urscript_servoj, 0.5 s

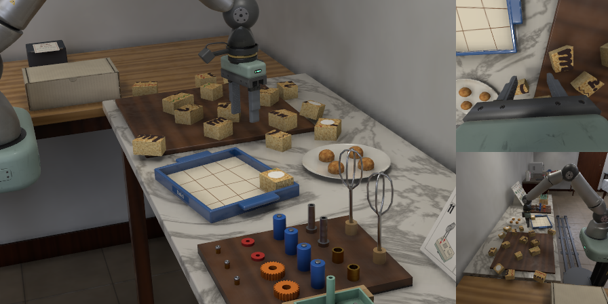R joints -1 38 -14 94 11 49 -33, 590 -91 884, 0 0 -100, -27 96 0, 62. Torso joints 488. Base. Camera 112 -1574 1441, 26 89 -38, 95 -30 -5
servoj([-0.0102, 0.6670, -0.2425, 1.6365, 0.1947, 0.8601, -0.5791])
rq_move(111)
set_torso([0.488])
set_base([0.000, 0.000, 0.0000])

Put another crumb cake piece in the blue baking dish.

servoj([-0.0689, 0.6515, -0.0697, 1.6363, 0.0522, 0.8521, -0.9454])
